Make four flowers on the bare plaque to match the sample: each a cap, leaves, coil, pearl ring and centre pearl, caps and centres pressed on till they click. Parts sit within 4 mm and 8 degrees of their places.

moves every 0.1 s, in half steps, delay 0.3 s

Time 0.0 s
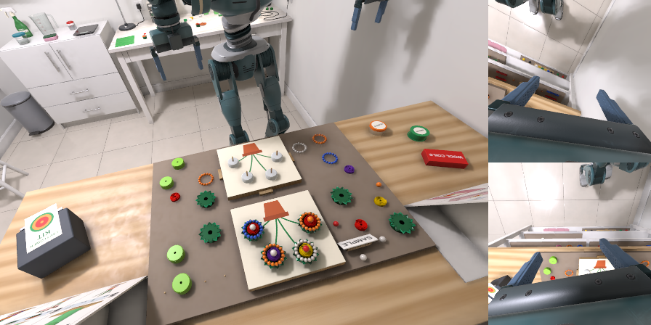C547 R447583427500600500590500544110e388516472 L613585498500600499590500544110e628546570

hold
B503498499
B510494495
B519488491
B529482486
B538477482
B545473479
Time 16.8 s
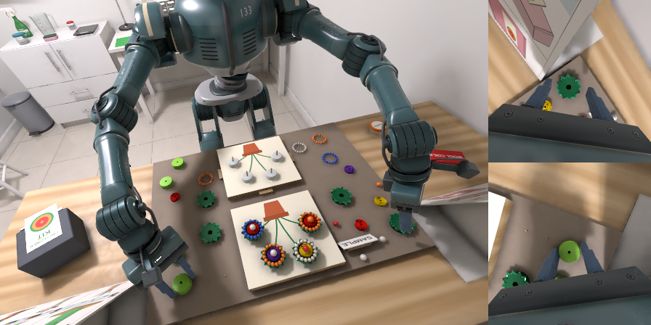C547 R457635286527593475430501428040e415580370 L586627317529593479444499417066e575571404

R501496502
R506478510
R516456522500502500500
R534450544500504500500
R550454568500504500500
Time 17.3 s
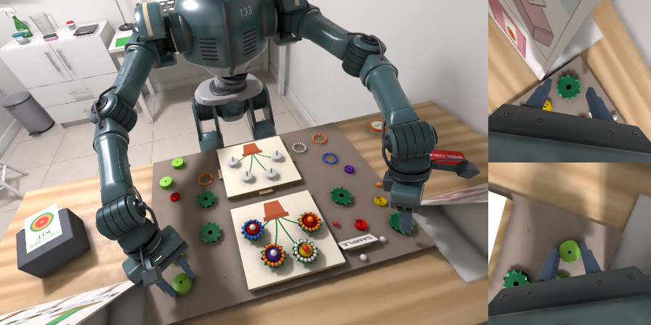C547 R457634287527593475430501428039e414580370 L586627317529593479444499417066e575571404

R560462581500504500500
R562466585502504499500
R562472585502504499500
R563476584502504499500
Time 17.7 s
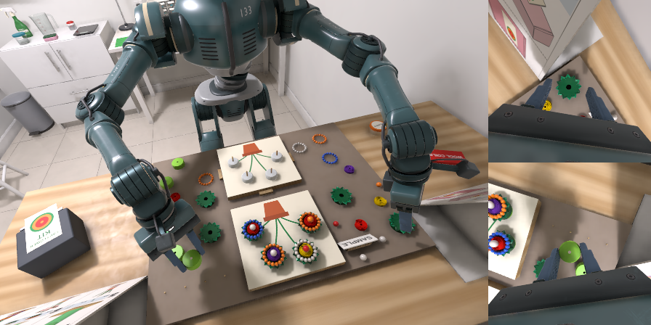C547 R465624298526593473428500430039e406578372 L586627317529593479444499417066e575571404

R563480584500504500500
R564482586501504502500
R564482586503504501500
R564484586502504499500
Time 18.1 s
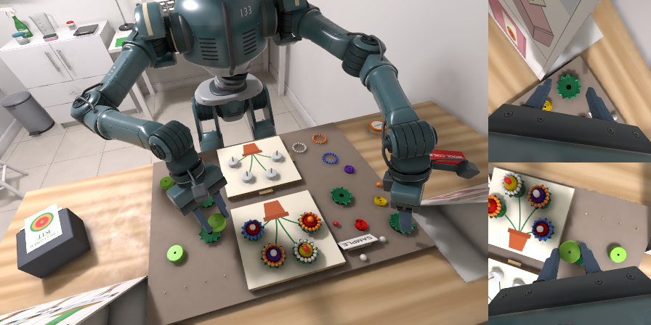C547 R479618317525593473426500433039e403578373 L586627317529593479444499417066e575571404

R564490586500504500500
R564494586500504500500e544496490
R564496586502504499500
R561500583502504499500
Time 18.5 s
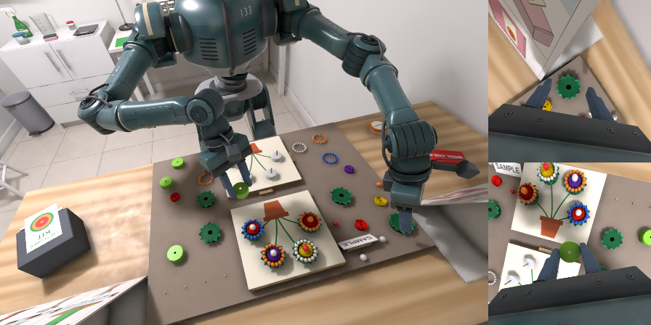C547 R493615336524593472424500435039e408578371 L586627317529593479444499417066e575571404

R554506573500504500500
R541510557500504500500
R521508530
hold
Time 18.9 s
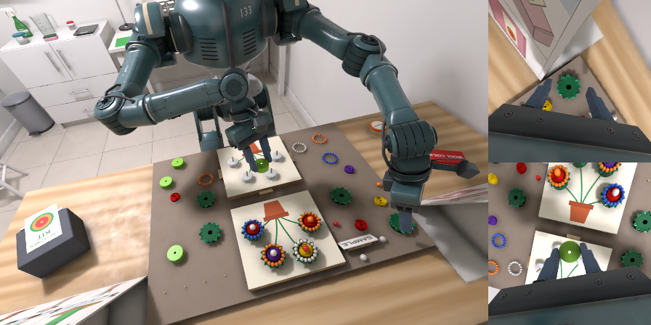C547 R506614354523593472422500438039e419578369 L586627317529593479444499417066e575571404

hold
hold
R506514493 L498514501500494500500
R512530486 L498528501500490500500
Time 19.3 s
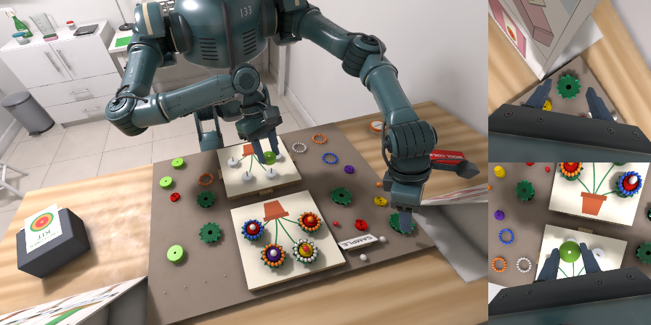C547 R510616360522593471421500439039e425579369 L586627317529593479444499417066e575571404

R509542490500498500500 L497534499500492500500
R503546497 L500530500
R500546500 L500522500
R500542500 L500516500
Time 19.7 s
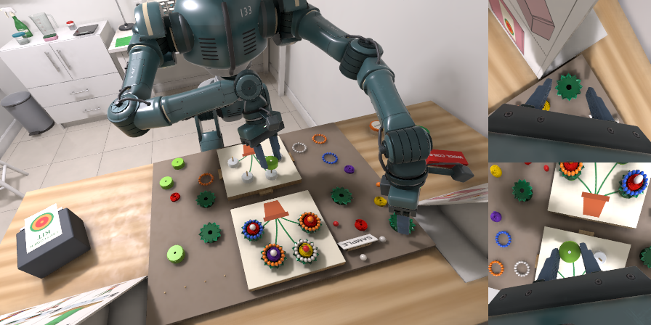C547 R512620358522593472421500439039e425581370 L586631317530594481448499415066e573573403

R500528500 L500512500
R500514500 L500506500
hold
hold
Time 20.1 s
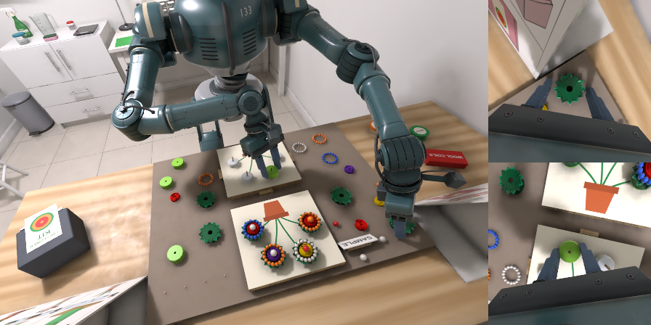C547 R512629358522593472421500438039e425585371 L586636317530594481448499414066e571575402

R500500500500500500510 L500500500500500500491
R500500500500500500509
hold
hold
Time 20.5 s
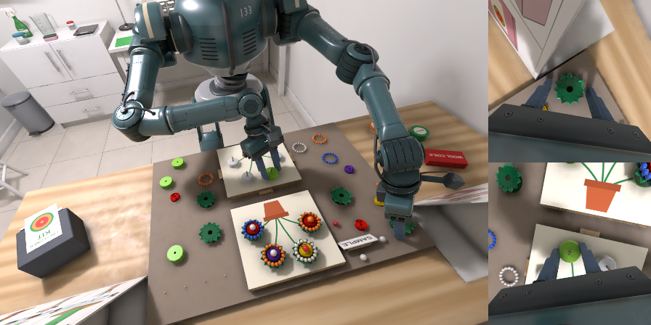C547 R512630358523593472421500438039e425586371 L586636317530593481448499414066e571575402

R500498500501500502500
R500488500510500509500
R500480500520500516474
R498484501526500520500 L500500500500500500497
R497494503526500520500 L499498498
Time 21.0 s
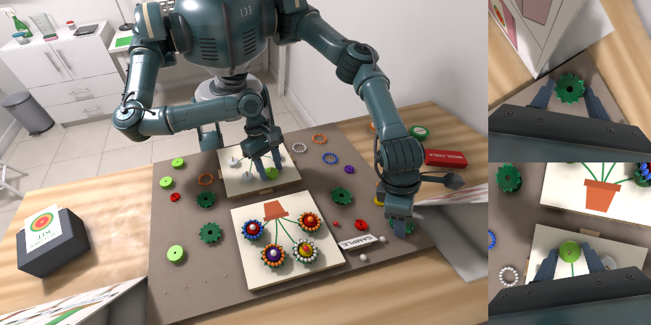C547 R512630358522593472421500438048e425586371 L586636317530593481448499414057e571575402

R497500503526500520500 L499482498
R498502501523500519500 L500466500
R500502500514500514500 L501458502
L501462502
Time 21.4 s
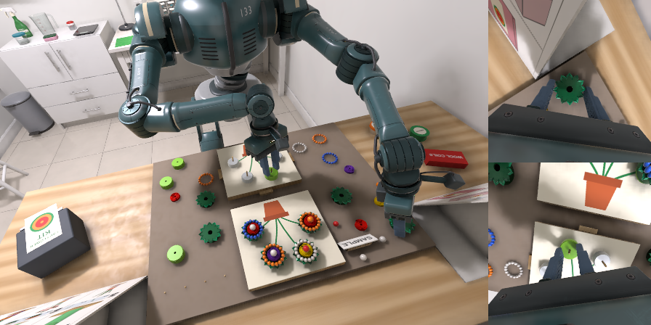C547 R511628358509599489421500438022e432582370 L586636317530593481448499414055e571575402

R500500500500500500500 L499476498
hold
R500500500
hold
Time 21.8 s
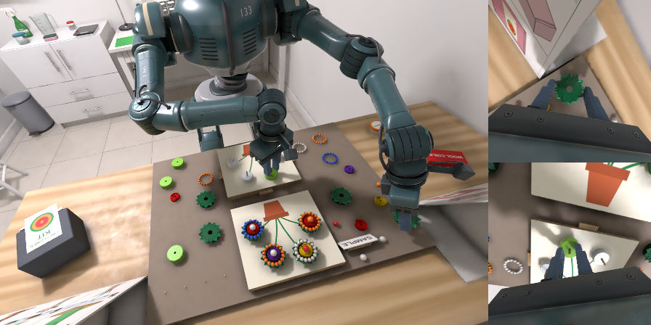C547 R511628358500600500421500438022e438581371 L586628317530593481448499415054e573572403

R500502500 L498498501500502500500
R500512500 L490486506500510500500
R499522503 L479474513500518500500
R499526503 L464470522500526500500
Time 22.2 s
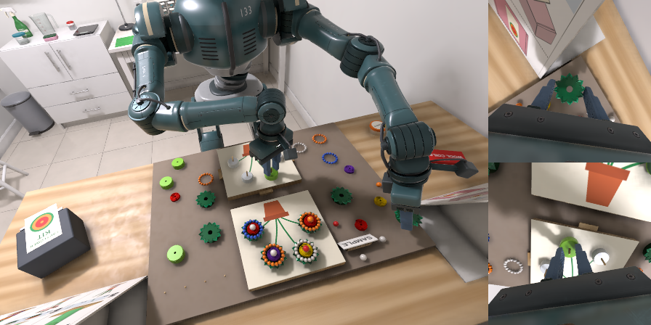C547 R511628358500600500421500438022e438581371 L586627317530593481448499415054e573571403

R499536503 L449472528500532500500
R499538503 L442478533500536500500
R499534503 L440484534501536502500
R499512503 L440490532503536501500
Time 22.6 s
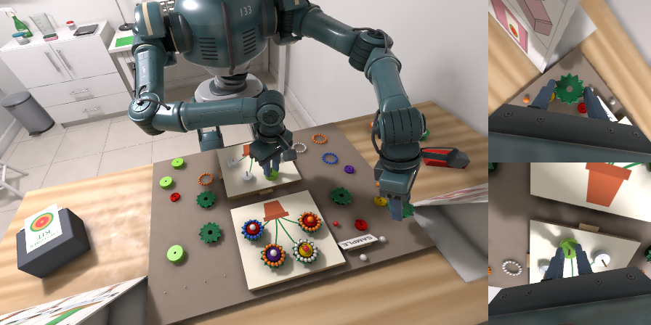C547 R511629358501600499421500438022e437582371 L579621321527593476435499424054e580570407

R498482501 L440490532503536501500
R497440499 L439488534501536502500
R491406493500500500530 L437486537500536500500
R470414476500500500500e477440486 L437492535500536500500
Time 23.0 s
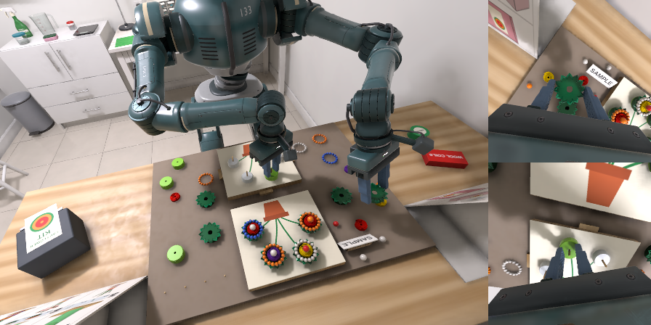C547 R511629358500600500421500438022e438581371 L566618328520593469417499444054e588569413

R448436454e453446487 L437496535503536501500
R431464440 L437494535503536501500
R425488434 L437494535500536500500
R423508430500502500500 L437496535500534500500
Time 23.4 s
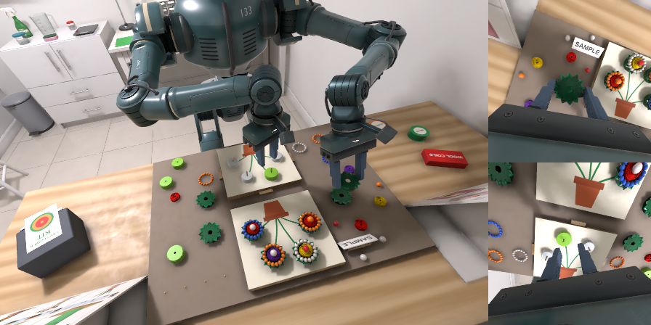C547 R507612354500600500421500438036e436572369 L553615336511593465405499469054e592569416

R423516430 L437498535500534500500
R424522432 L435500536501536502500e499494498
R424526432 L435500536501536502500e496496495
R425530434 L437502535500536500500
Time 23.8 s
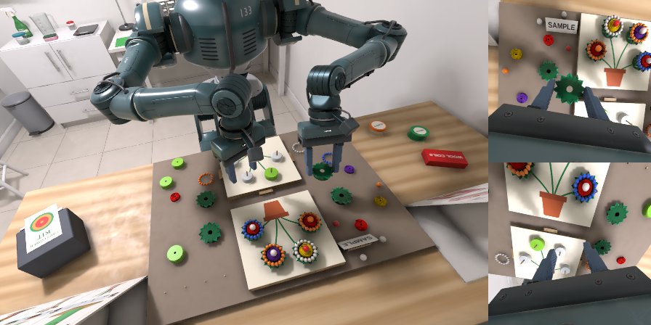C547 R493609342501600500421501439052e423569368 L541614343503593464400500492054e593569417

R425532434 L437504535500536500500
R427534433 L437506537502536499500
R427534435 L441508535502534499500
R427536435 L450510530500530500500
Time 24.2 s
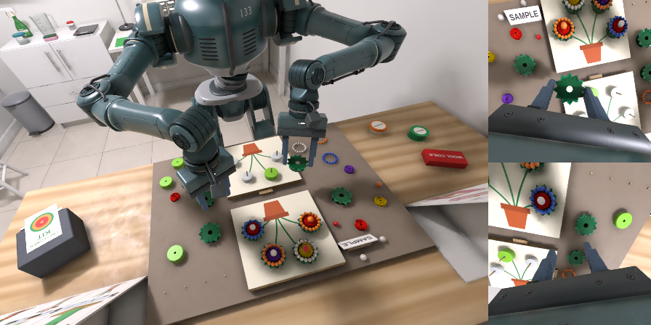C547 R474616326501600500421501439052e414570369 L525614352491593464403500523054e592569416

R428534437500502500500 L462510523501522502500
R438528446 L477506512501512502500
R454520458
R476512478498500501500
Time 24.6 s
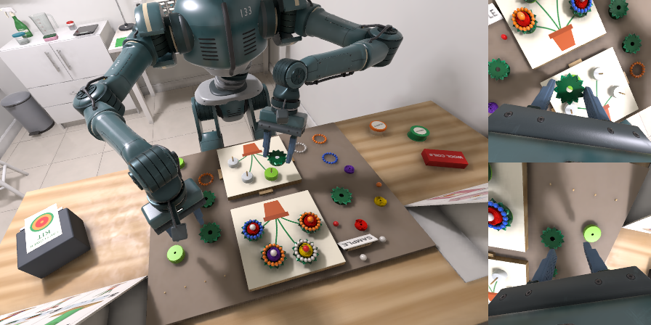C547 R458623311501600500421501439052e410572369 L513616359484593467411500545054e589570414

L502500499500500500500
hold
hold
hold
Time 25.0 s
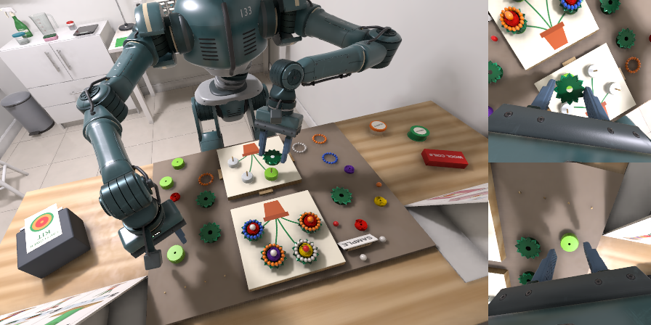C547 R449627304501600500420501440052e412572369 L511616360482593468412500548054e588571413

R500514500 L496514491
R500526500 L493528483
R500532500 L494540490
R500530500 L497542497
R501524502 L500542500
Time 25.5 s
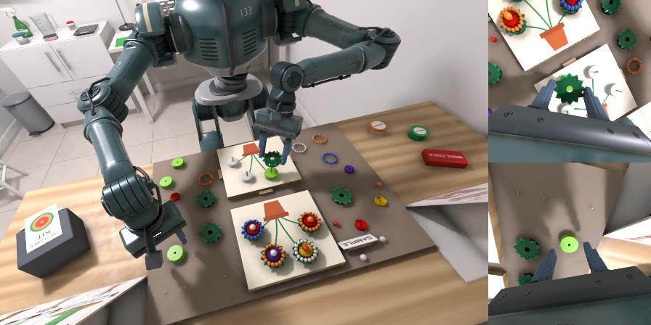C547 R449629304501600500420500440052e412573369 L511618359482593468412500548054e588571413

R500516500 L500538500
R500510500 L500526500
R500506500 L500514500
hold
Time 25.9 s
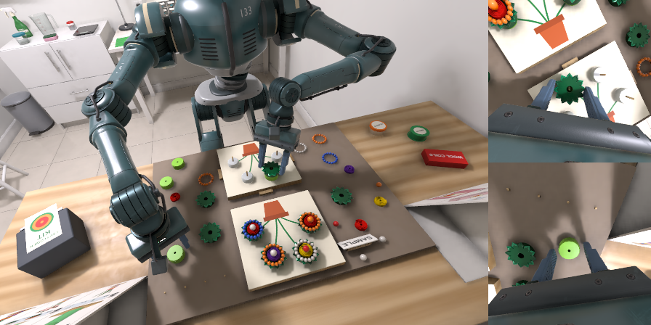C547 R449634304501600500420500440052e413576370 L510627358482593468412500548054e586576412

hold
R502500499500500500478 L500500500500500500511
hold
hold
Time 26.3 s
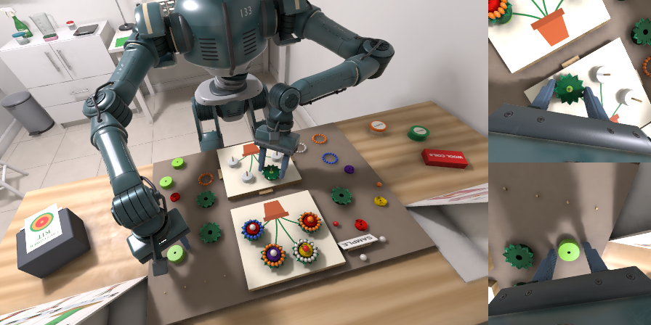C547 R449636304501600500420500440052e413576370 L510630358482593468412500548054e586578413

hold
hold
hold
R501496502 L500496500
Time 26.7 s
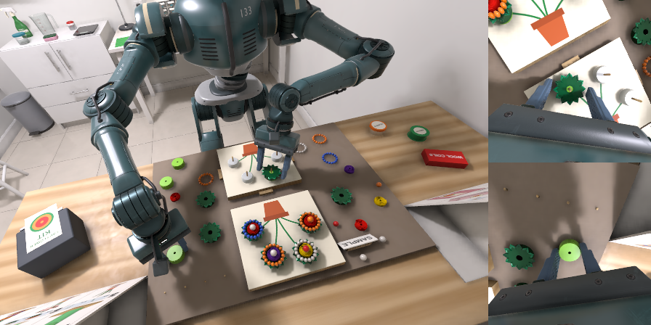C547 R449636304501600500420500440039e413576370 L510630358482593468412500548065e586578413

R506478510 L500474500
R517458519 L506450498502500499500
R537452541 L534446488507500497500
R556456561 L565456475514500492500
R562464571 L585478464518500490500
R566470574 L594498461520500490500
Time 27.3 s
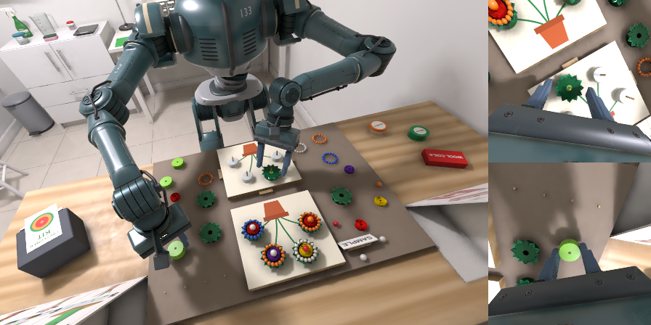C547 R451632305501600499420500440039e411575370 L510626358482593468412500548065e586575412

R567474576 L597514462520500490500
R569476577 L597520462518500490500
R569480577502498499500 L594526461518500490500
R569482577 L590528462517500489500
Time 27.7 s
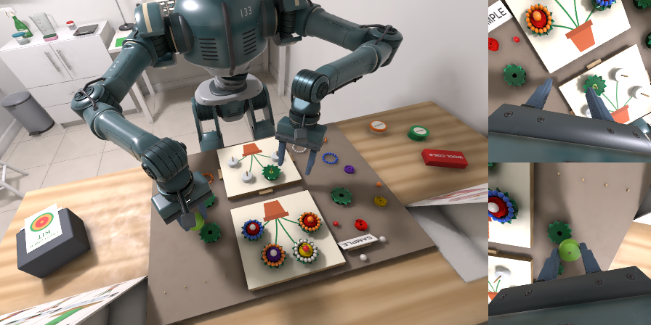C547 R464623320501600499420500440039e408573370 L527619351489597480412499548065e589570414

R568484575 L576528468515500489500
R568484575 L558524478512500493500
R569486577 L531514487
R569490577 L509504496501500497500
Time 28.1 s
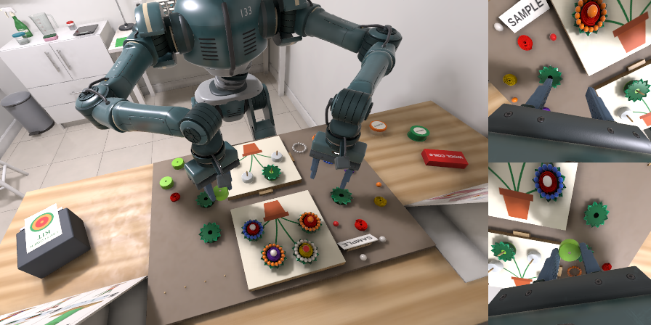C547 R479618337501600500421500439039e412573369 L548625342496600494412499548065e587570412

R569492577500498500500 L500500500
R569496577
R569500577
R567504576
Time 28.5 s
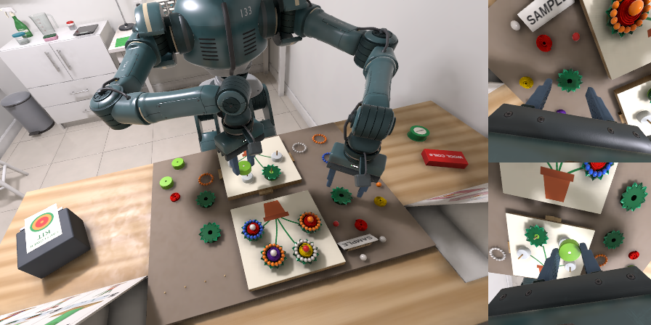C547 R494615354500600500421500439039e421573368 L556628339499600500412499548065e584570410

R557506565
R544508549
R524506527
hold
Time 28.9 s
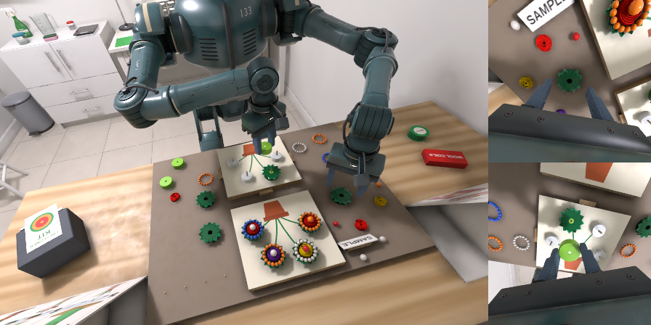C547 R509615371500600500421500439039e436573369 L556628339499600500412500548065e584570410

hold
hold
R505514491 L502514499
R511532485 L502528499
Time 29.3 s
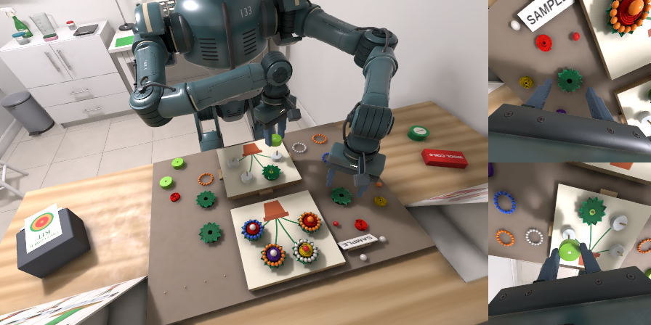C547 R515616378500600500421500439039e442574370 L556628339499600500412500548065e584570410

R508544488 L500534500
R503546497 L500530500
R500546500 L498524501
R500542500 L498516501
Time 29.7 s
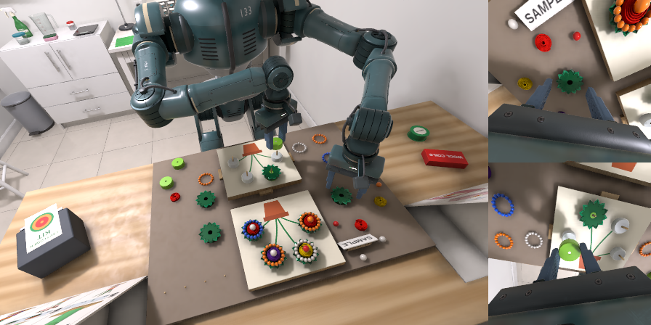C547 R516620376500600500421500439039e442576370 L556631339499600500412500548065e584571410

R500528500 L500510500
R500514500 L500506500
R500506500
hold
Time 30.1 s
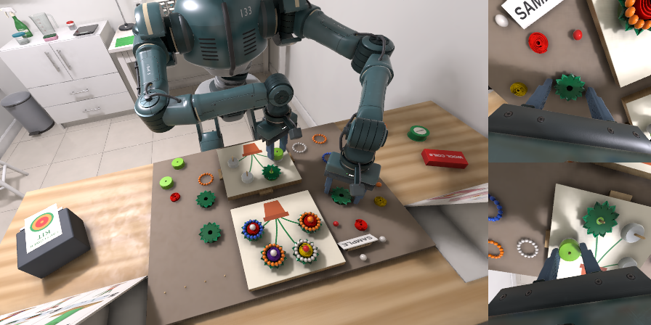C547 R517629375500600500421500438039e442580371 L556636339499600500412500548065e583574410

hold
R500500500500500500510 L500500500500500500493
R500500500500500500509
hold
hold
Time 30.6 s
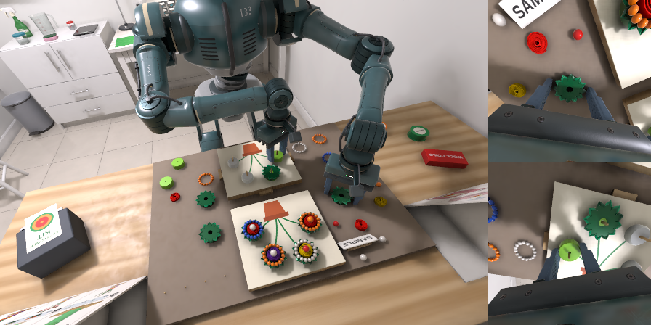C547 R517631375500600500421500439039e442581372 L556637339499600500412500548065e583574410

R500492500
R500480500
R500478500500500500474
R500488500 L500500500500500500497
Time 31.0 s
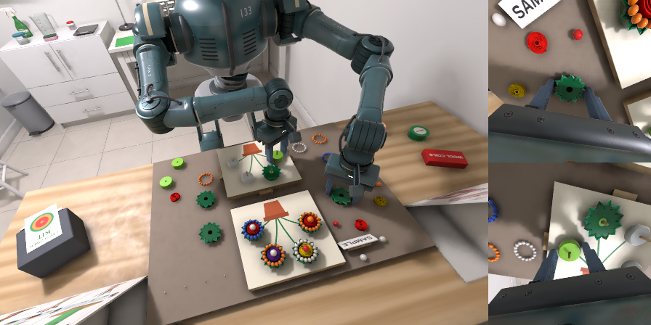C547 R517631375500600500421500439048e442581372 L556637339499600500412500548058e583574410

R500496500 L500492500
L500474500
L500462500
L500458500
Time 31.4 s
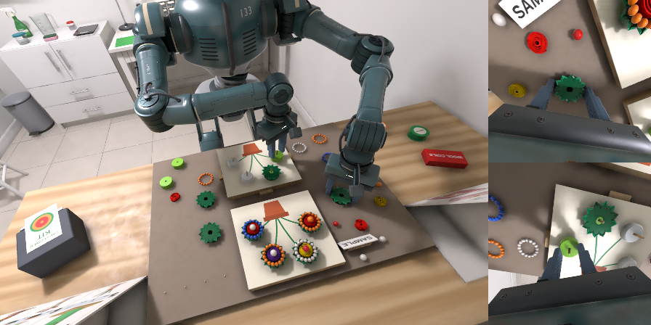C547 R517628375500600500421500439026e442579371 L556637339499600500412500548056e583574410

L500468500
hold
hold
L502500499
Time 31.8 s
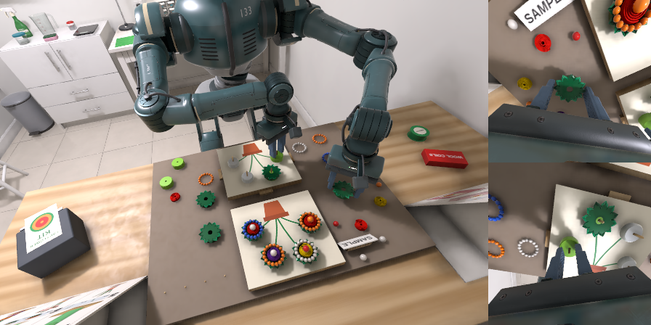C547 R517628375500600500421500439022e442579371 L556629339499600500412500548056e584571410

hold
R500506500 L500498500
R500518500
R498526501 L498496501
R499534503 L500494500
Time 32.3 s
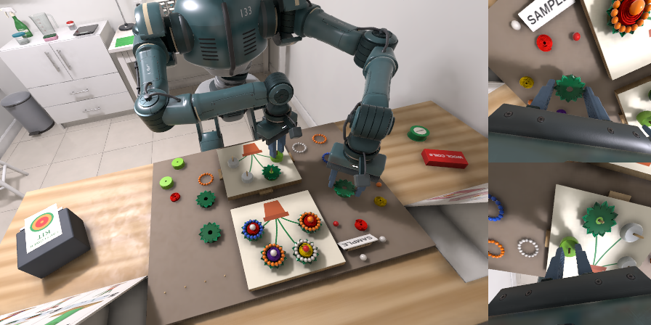C547 R517628375500600500421500439022e442579371 L556628339499600500412500548056e584570410

R498538501 L500494500
R498538501 L498492501
R498524501 L494490502
R498500501 L493488505500498500500
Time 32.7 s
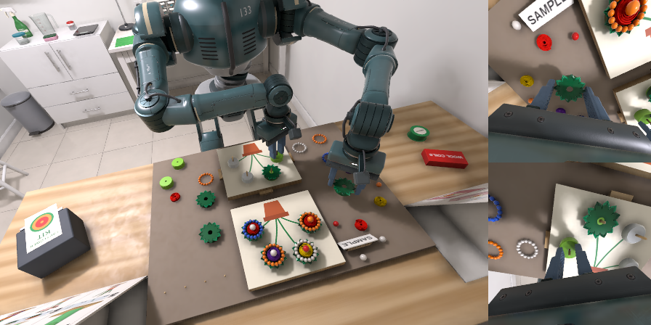C547 R517629376501600499421500438022e442580371 L556626339500600499412500548056e584570410

R496466502 L489486511
R492426501 L485482515e509484507
R470418502500500500530 L482482518
R438442502e444460485 L481484521500498500500
